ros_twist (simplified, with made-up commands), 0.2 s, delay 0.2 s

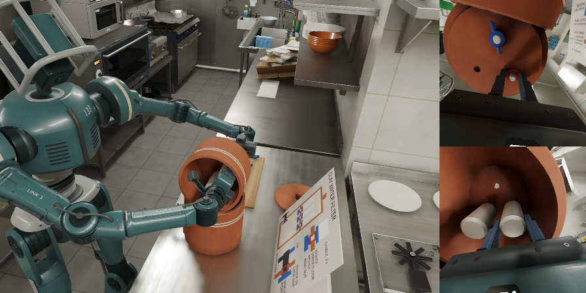R 504 234 281, -25 96 -11, 39 20 90, 48. L 473 345 270, 26 -96 10, 97 26 -1, 28. Base. Camera 923 -566 919, -42 75 -51, 86 51 4

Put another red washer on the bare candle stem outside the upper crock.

right_twist: {linear: {x: 0.000, y: 0.000, z: 0.000}, angular: {x: 0.00, y: 0.00, z: 0.00}}
right_gripper: {position: 0.039}
left_twist: {linear: {x: 0.000, y: 0.000, z: 0.000}, angular: {x: 0.00, y: 0.00, z: 0.00}}
left_gripper: {position: 0.038}
cmd_vel: {linear: {x: 0.000, y: 0.000}, angular: {z: 0.00}}
